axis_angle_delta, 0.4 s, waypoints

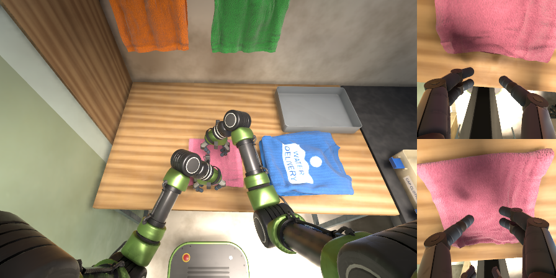R 536 -30 78, 0 0 -100, -3 -100 0, 44, tips 0 -31 145, 12 30 147, -12 30 147. L 373 -2 78, 0 0 -100, -3 -100 0, 44, tips 0 31 146, 12 -30 147, -12 -30 146. Base. Head 0 57. Camera 104 0 860, 54 0 -84, 0 -100 0

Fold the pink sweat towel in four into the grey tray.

right position: -0.1 0.0 0.0; rotation: -0.22 -0.82 0.53 0.8; gripper: 4.4; thumb: 0.0 0.0 0.0; index: 0.0 0.0 0.0; middle: 0.0 0.0 0.0
left position: -0.1 0.0 0.0; rotation: -0.02 -0.77 -0.64 0.5; gripper: 4.3; thumb: 0.0 0.0 0.0; index: 0.0 0.0 0.0; middle: 0.0 0.0 0.0
base: 6.5 -1.2 0.5
